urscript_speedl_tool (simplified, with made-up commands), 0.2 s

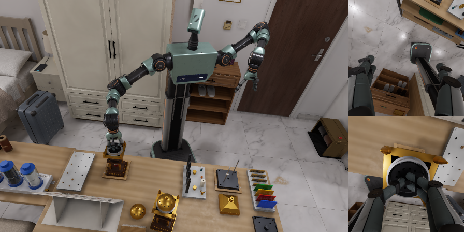R -260 1143 932, 0 100 0, -99 0 -17, 1, tips 0 -10 146, 12 8 147, -12 8 147. L 577 896 1304, 0 100 0, -96 0 -28, 126, tips 0 75 145, 12 -74 147, -12 -74 147. Base. Camera 1377, 6 67 74, 100 -9 0

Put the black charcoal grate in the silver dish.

right: speedl(in_tool([0.000, 0.000, 0.000, 0.00, 0.00, 0.00]), a=5)
right: rq_move(255)
right: set_thumb([0.000, 0.000, 0.000])
right: set_index([0.000, 0.000, 0.000])
right: set_middle([0.000, 0.000, 0.000])
left: speedl(in_tool([0.000, 0.000, 0.000, 0.00, 0.00, 0.00]), a=5)
left: rq_move(0)
left: set_thumb([0.000, 0.000, 0.000])
left: set_index([0.000, 0.000, 0.000])
left: set_middle([0.000, 0.000, 0.000])
set_base([0.000, 0.000, 0.00])
